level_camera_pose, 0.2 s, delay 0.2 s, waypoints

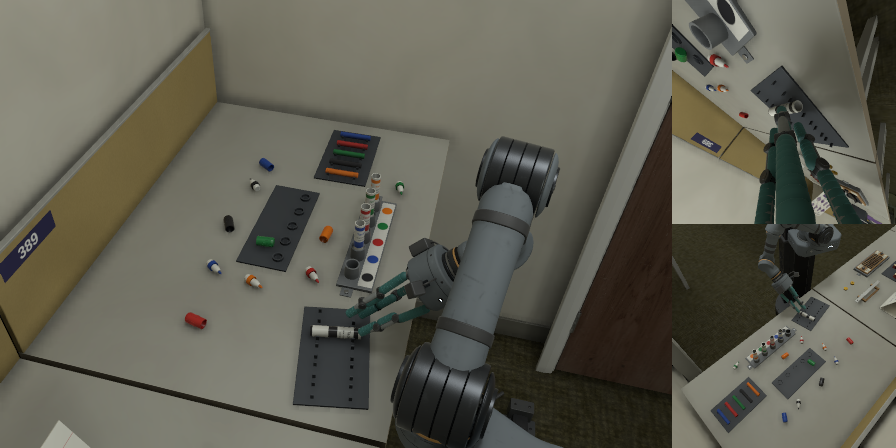R 76 896 755, -73 68 2, 68 73 -2, 31. Base. Camera 1705, 2 66 75, 100 -3 0
R519724439427568502568573498031 B500500500

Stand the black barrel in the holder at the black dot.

R515728439427568502568573498031
